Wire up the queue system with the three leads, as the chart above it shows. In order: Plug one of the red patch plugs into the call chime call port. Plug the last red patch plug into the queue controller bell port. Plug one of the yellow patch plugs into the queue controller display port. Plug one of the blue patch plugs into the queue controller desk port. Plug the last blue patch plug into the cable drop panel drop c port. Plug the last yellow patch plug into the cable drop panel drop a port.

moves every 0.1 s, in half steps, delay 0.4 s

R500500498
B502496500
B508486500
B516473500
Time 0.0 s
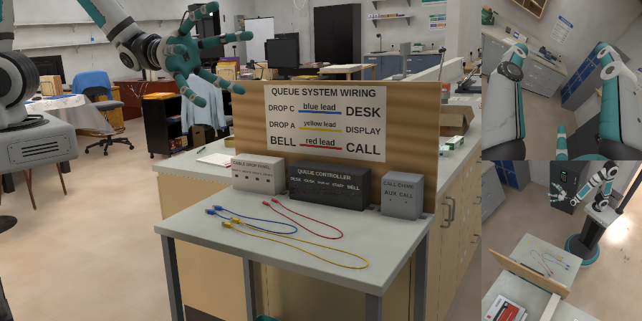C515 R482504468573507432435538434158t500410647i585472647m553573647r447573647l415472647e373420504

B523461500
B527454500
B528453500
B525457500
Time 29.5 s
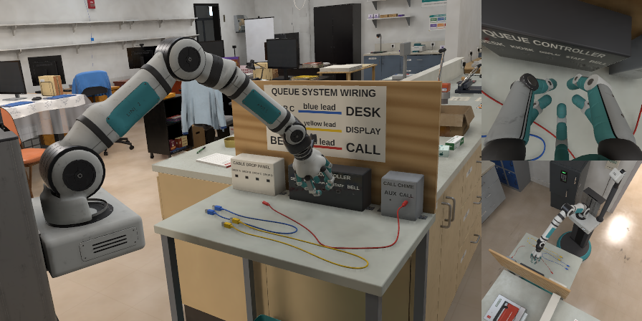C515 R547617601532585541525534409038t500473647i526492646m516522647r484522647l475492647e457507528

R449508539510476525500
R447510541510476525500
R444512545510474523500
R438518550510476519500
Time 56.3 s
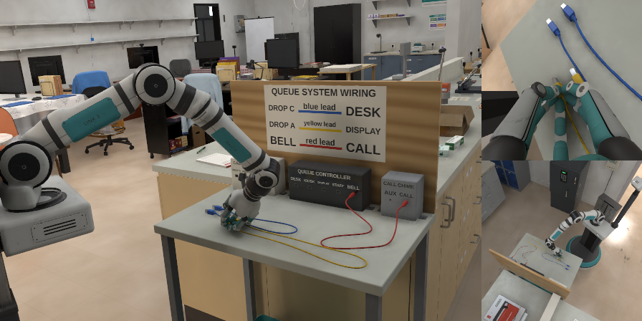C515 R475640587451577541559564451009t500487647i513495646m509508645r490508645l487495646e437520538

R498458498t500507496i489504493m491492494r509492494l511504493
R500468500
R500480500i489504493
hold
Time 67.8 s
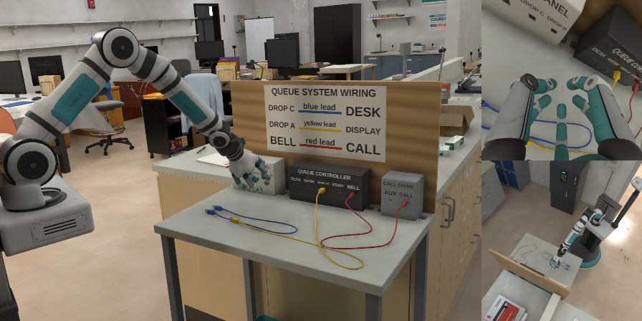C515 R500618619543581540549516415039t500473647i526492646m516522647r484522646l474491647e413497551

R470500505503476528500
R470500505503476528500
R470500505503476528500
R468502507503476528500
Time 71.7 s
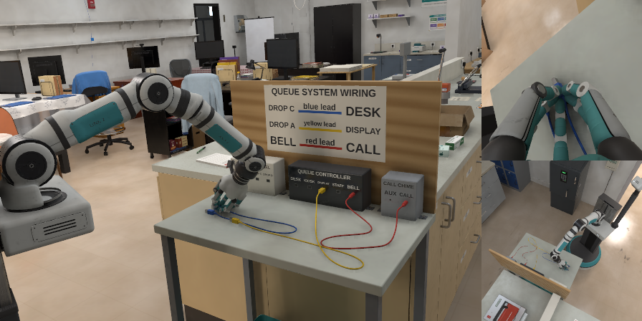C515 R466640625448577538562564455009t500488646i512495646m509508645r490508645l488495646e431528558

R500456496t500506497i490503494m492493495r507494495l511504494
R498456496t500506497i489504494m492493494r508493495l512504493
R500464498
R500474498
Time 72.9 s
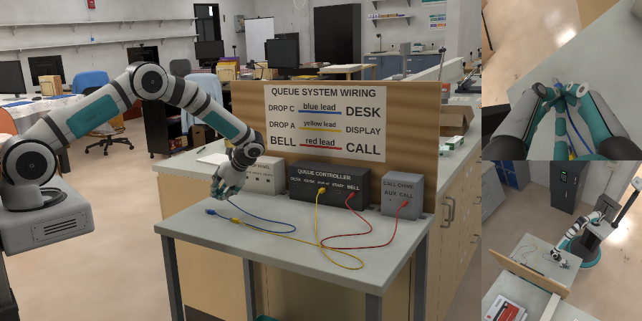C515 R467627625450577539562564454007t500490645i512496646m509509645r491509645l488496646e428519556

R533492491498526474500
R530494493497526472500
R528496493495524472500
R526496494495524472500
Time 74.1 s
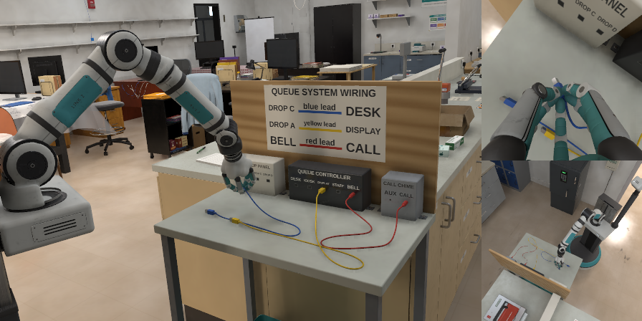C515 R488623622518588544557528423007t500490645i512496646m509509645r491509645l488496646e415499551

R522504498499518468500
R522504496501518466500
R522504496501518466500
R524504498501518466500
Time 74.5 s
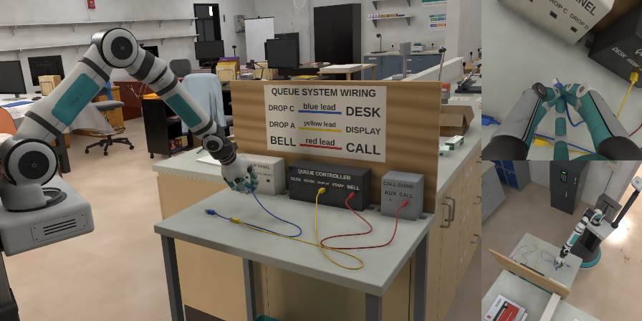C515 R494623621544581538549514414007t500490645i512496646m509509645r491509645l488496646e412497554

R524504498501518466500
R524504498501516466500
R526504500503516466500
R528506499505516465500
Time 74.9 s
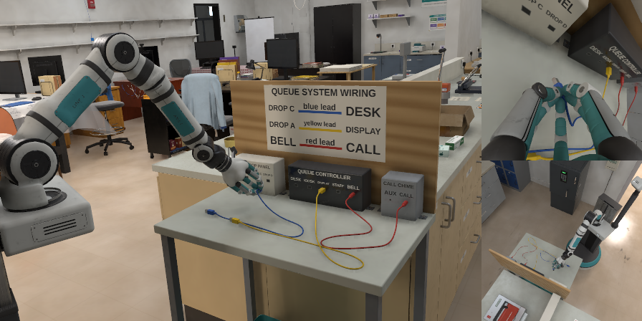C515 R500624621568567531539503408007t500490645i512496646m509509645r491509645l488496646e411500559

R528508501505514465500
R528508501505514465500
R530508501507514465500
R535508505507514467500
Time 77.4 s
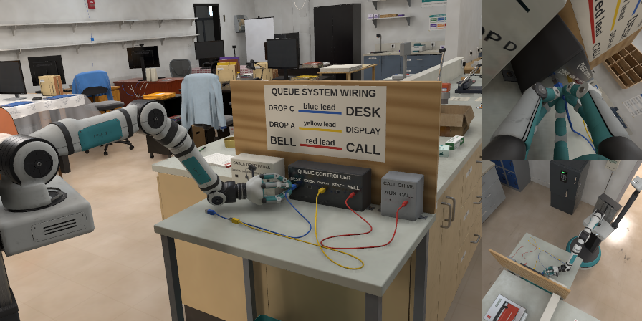C515 R526629630600502506506503400008t500491645i512497646m509509645r491509645l488496646e420548579

R508496521
R510496521l506500497
R507496515
R505494512
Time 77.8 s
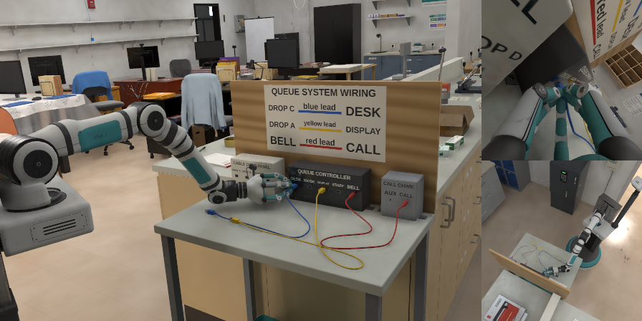C515 R527629632600502506506503400009t500492644i511498645m509511646r491511646l489498646e420550579

R504496502
R503496492
R501496488t500499501i498499499m496493496r503494497l502499499
R499496488t500501500i495500498m494492495r505493496l505500498
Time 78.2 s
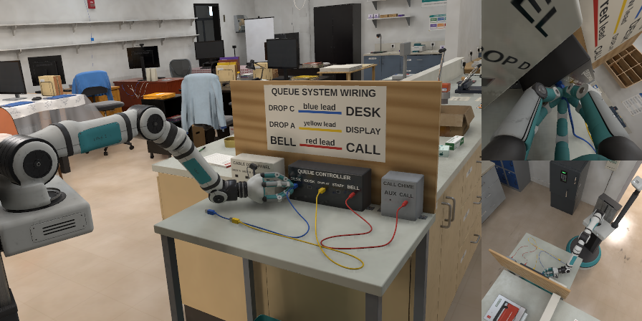C515 R527629634600502505505503400013t500491644i510498645m510515648r491515648l490498645e420552580

hold
Ri495501497l506501497
Rt500502499
hold
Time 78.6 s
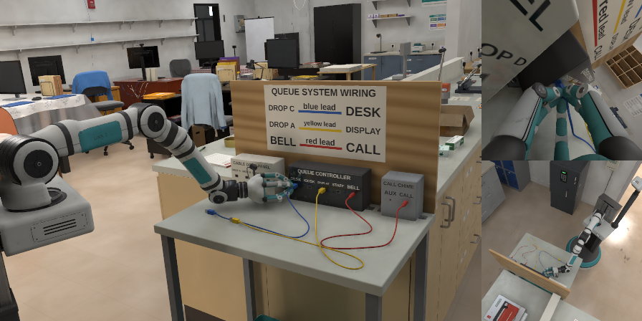C515 R527629633600502507506503400010t500491645i511497645m510512647r491511646l489498645e420550579

Rt500499500i499500499m496499499r503500499l502500499
hold
Rt500498500i501500499m497501499r503501499l500500499
Rt500493501i506498500m501506500r499506500l494498500
R500498496t500486502i512495502m505512501r495511501l487496501
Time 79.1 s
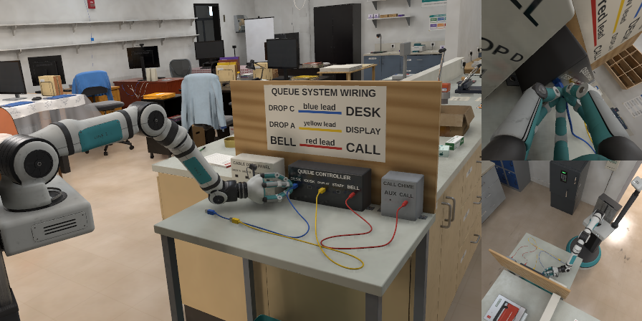C515 R527629632600502507507503400006t500490645i511497645m509508645r492508645l489497646e420549579

Rt500485502i514495502m506513502r493513502l486495501
Rm507513502r493513502
Rt500495500i505498501m505506501r495508501
Rt500497500i502499500m502502500r498503500
Rt500497500l497499501
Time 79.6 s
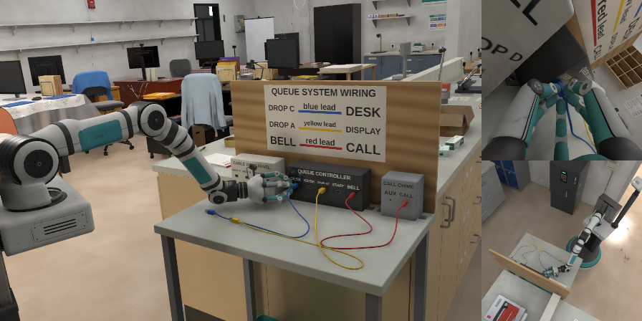C515 R527629632600502507507503400026t500478647i521493646m512517646r488516646l480494646e420549579

R498500498r500499500l496499501
R496500498t500497501
R490498497t500497501l496499501
R484498495l496499501
R473496492l496500501
R463494489t500501500
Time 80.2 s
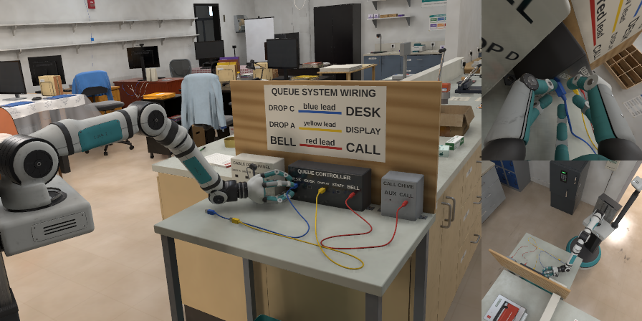C515 R527629632600502507507503400038t500474646i526492647m516522647r484523647l476492646e420549579

R457488488
R453482486l498500500
R453476486498498502500l501500500
R455472488495496511500l502500499
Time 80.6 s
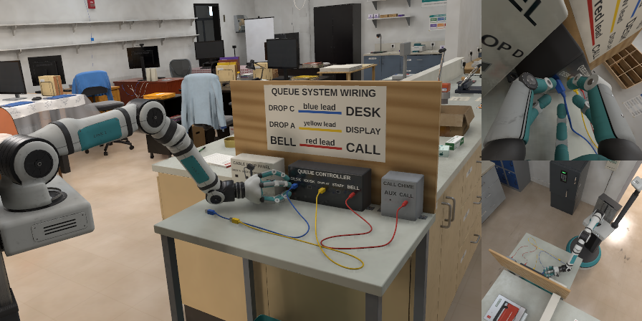C515 R524628631600502507507503400040t500472647i526492647m516522647r484522647l474491647e419547579

R459470488492492519500
R463474487490488527500
R467480489491486531500l501500500
R469484491491486531500
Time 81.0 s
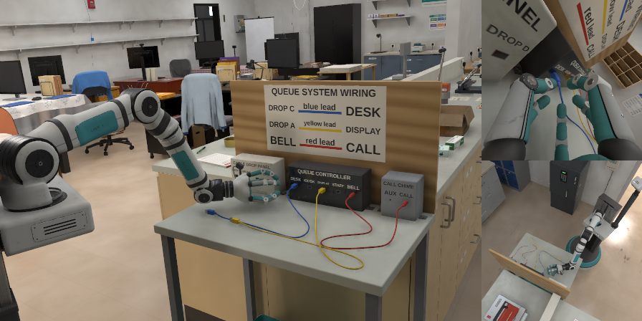C515 R514625629600503508508502400039t500473646i526492647m516522647r484522647l472491647e416538580

R471488491491486531500
R473488490493486533500
R473488490495486535500
R475490492495484533500
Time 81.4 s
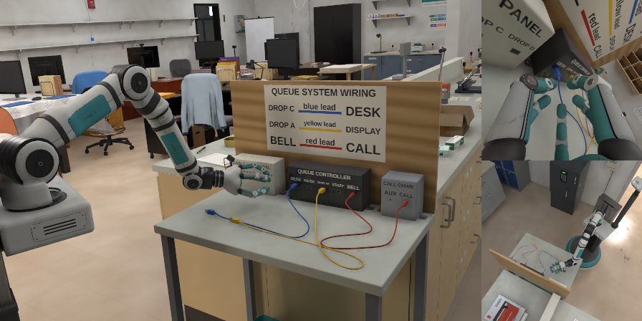C515 R505621627596522516516498401039t500473646i526491647m516522647r484522647l473491646e411520576

R477490492497484532500
R477492492497484532500
R477490492497482532500
R477492492499482532500
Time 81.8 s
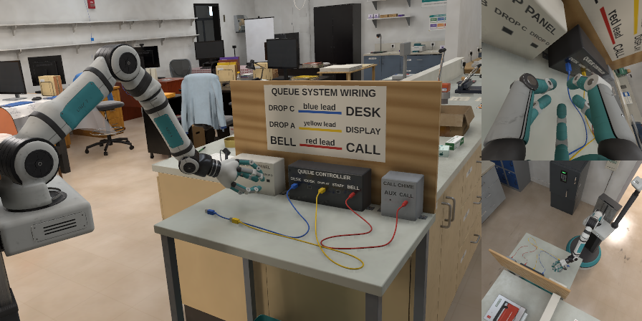C515 R498619626584548525529498404039t500473646i526491647m516522647r484522647l474491647e407503566

R477492492499482532500
R477494492499480532500
R479496490499480532500
R479496490499480530500
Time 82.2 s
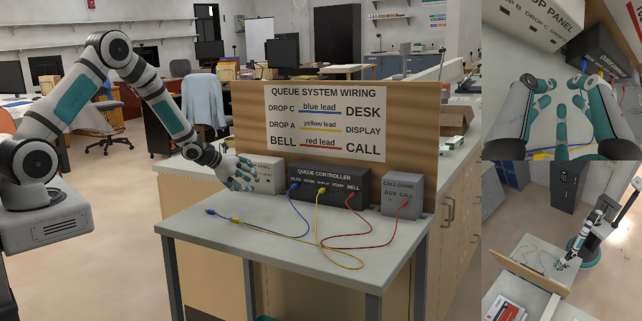C515 R492618625567567533541504409039t500473646i526491647m516522647r484522647l474491647e406496558

R479496492501480530500
R479496494503480530500
R479498492501478530500
R479498492501478530500
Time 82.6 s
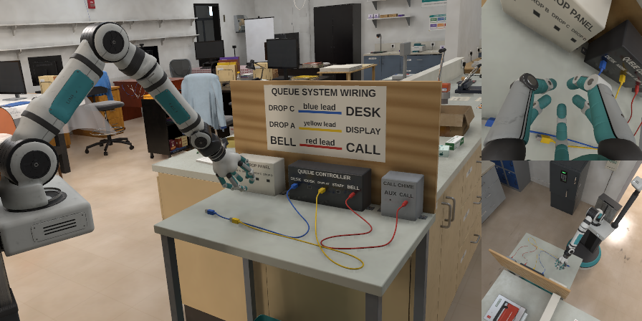C515 R487618624547579539550513415039t500473646i526491647m516522647r484522647l474491647e406493554

R477500492501478530500
R477500492503476528500
R477500492503476528500
R475504494503476528500
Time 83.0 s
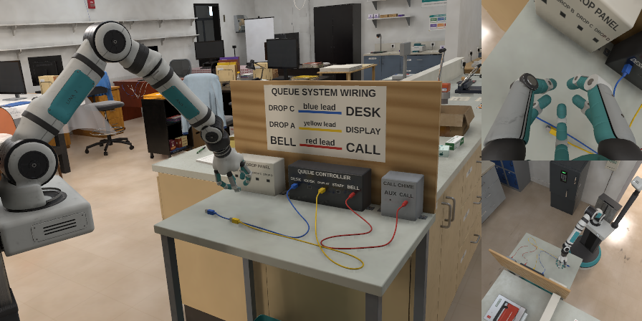C515 R481618623518587545560527425039t500473646i526491647m516522647r484522647l474491647e410494550

R475504494503476528500
R473506492503476528500
R471508491503478528500
R469510491500478526500
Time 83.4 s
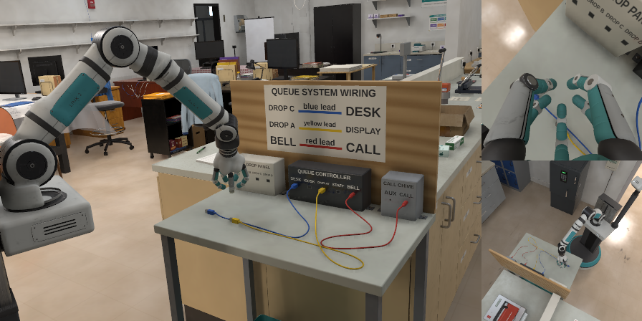C515 R476618622494588547565539435039t500473646i526491647m516522647r484522647l474491647e415497549

R469516493500480524500
R469524493500484520500
R475530494499490516500
R484530495499494510500
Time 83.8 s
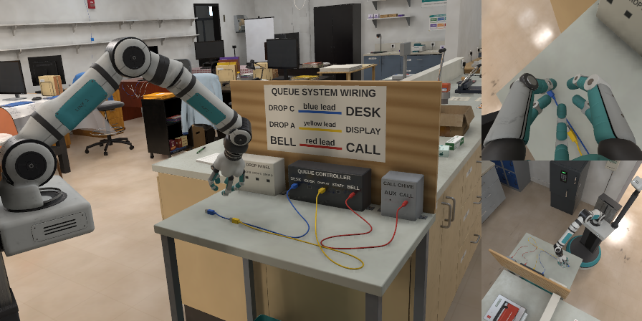C515 R469620621468583545565554447039t500473646i526491647m516522647r484522647l474491647e421504551

R492522497498498504500
hold
R498500498
hold
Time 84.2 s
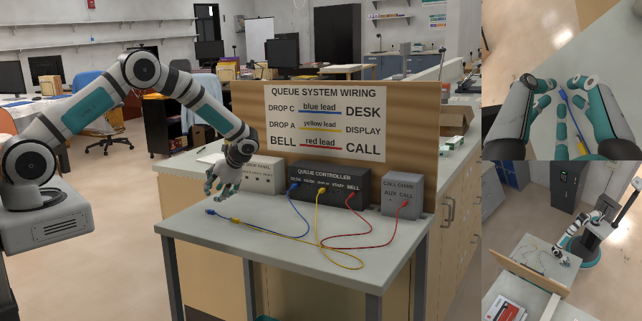C515 R462626620449577539562564455039t500473646i526491647m516522647r484522647l474491647e426514554

hold
R493512493
R489528487
R489534487
R493534491500498500500
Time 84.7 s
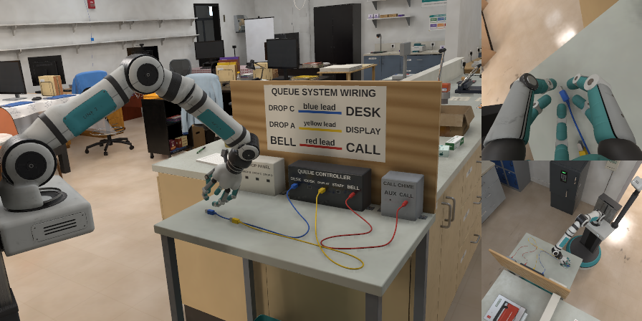C515 R462628619448577539561564454039t500473646i526491647m516522647r484522647l474491647e427515554

R495528494
R498520496t500501500i498501500m499498500r501498500l502501500
R500514496t500505500i495502500m497495500r503496500l505502500
R498512498t500508500i492503500m495494500r505494500l508503500
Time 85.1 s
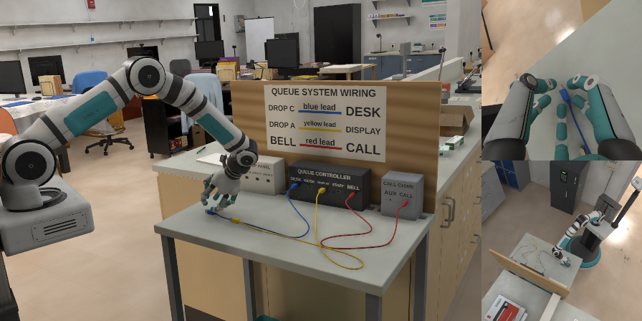C515 R460633618448576539561564454039t500473646i526491647m516522647r484522647l474491647e428516554

R498510498t500511500i490503500m493494501r507494501l510503500
R496510500t500511500i489503500m493494501r507494501l511504500
R496508498t500501499i497501498m498501500r502501500l504501498
R496508498t500501497i495502495m497499497r503500497l505502495
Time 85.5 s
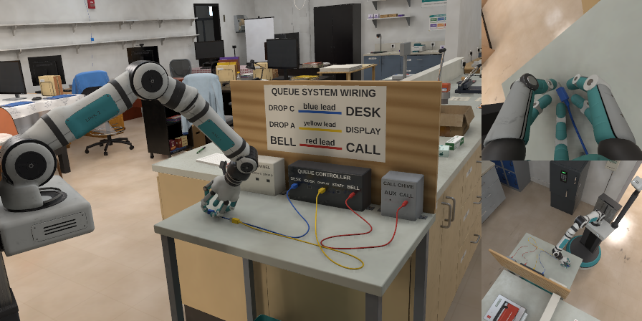C515 R460638617448577538562564455033t500474647i525492647m515518646r484518646l475492647e429519555

Rt500509495i487505492m491492493r509492494l514504492
Rm491492495
Ri488504496r508494497l512504496
Rt500505498i491504496m493495497r507496497l509504496
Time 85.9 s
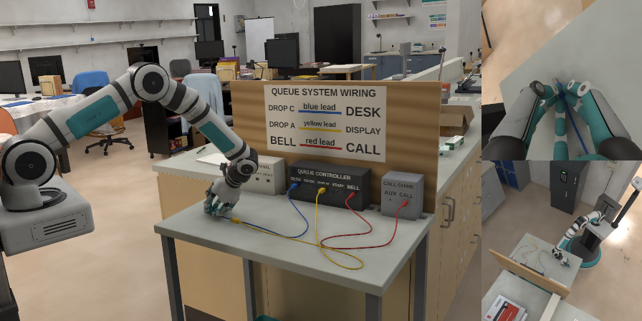C515 R460639617448577538562564455011t500485647i515495647m510509646r490509646l485495647e429520555

Rt500506498i490504495m492494496r507495496l510504495
R496502498t500506497i489504494m491493495r508494495l511505494
R496496498
R496486498
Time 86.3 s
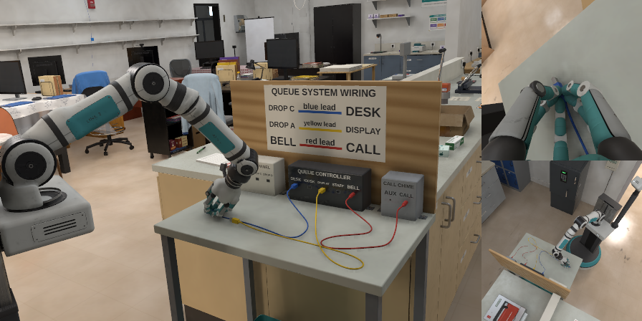C515 R460640617448577538562564455008t500488645i512495646m509507645r491507645l488495646e430521555

R498472500
R500460498l511504493
R500456498
R500458498
R498468498
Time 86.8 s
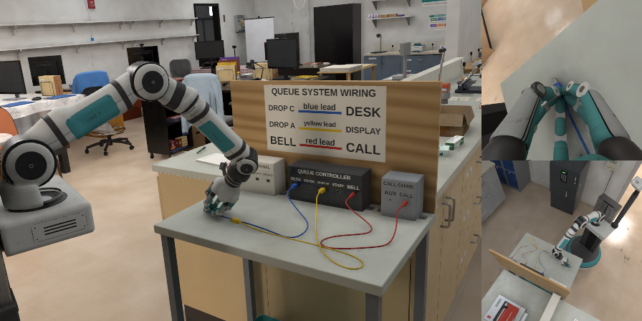C515 R459638617448576538562564455007t500489645i512495646m509508646r491508645l488496646e429520555

R498480496
R500490498
hold
hold
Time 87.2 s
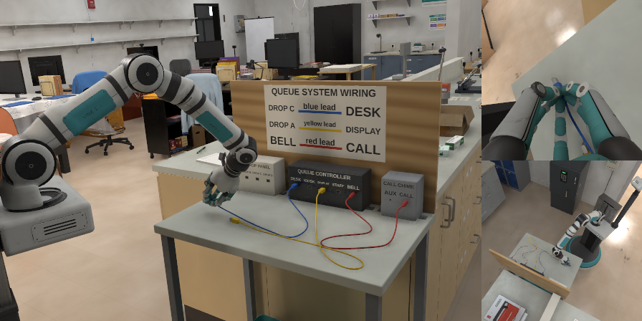C515 R460629617448577538562564455007t500489645i512496646m509508646r491508645l488496646e427514554

hold
R504482504501502494500
R511470511503506488500
R516472517502512482500
R518482518500518478500
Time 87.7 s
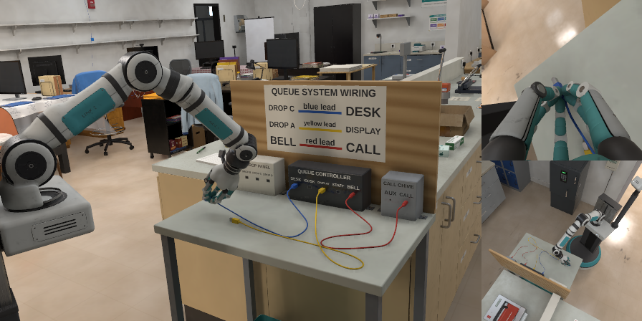C515 R460628617448577538562564455007t500489645i512496646m509508646r491508645l488496646e426513553

R518488518500520474500
R516492519499522472500
R516496517499524472500
R513496515499524470500
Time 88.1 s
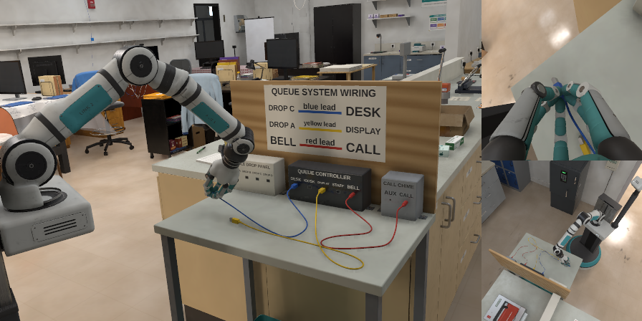C515 R462624620457580541565560452007t500489645i512496646m509508646r491508645l488496646e423508553

R511496513499524470500
R511498513499524470500
R511500513499522470500
R509500513499522470500
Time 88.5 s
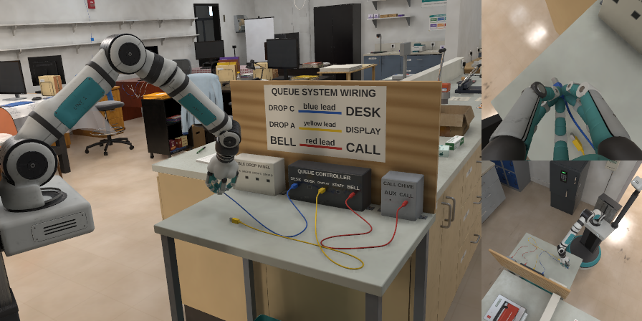C515 R467623625484587546566544440007t500489645i512496646m509508646r491508645l488496646e414499552

R509500513499522470500
R509500513499522468500
R509500513499520468500
R509502513499520468500
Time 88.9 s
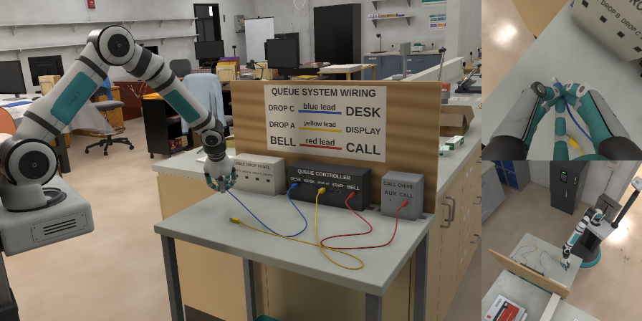C515 R470623628509588546564531429007t500489645i512496646m509508646r491508645l488496646e409495553

R509504513499520468500
R509504513501520468500
R509504513501518468500
R509504513501518466500
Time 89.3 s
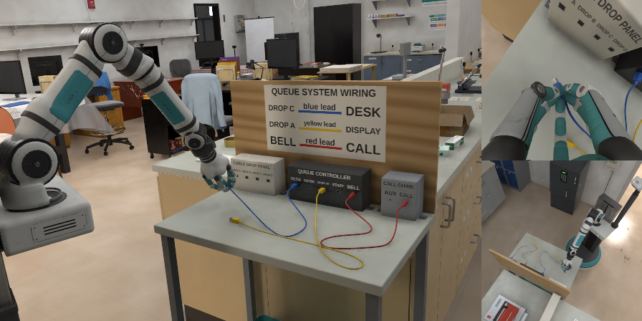C515 R474623632539582541556514418007t500489645i512496646m509508646r491508645l488496646e403494559

R511504513503518466500
R511504513503516466500
R511504513503516466500
R509506513505516465500
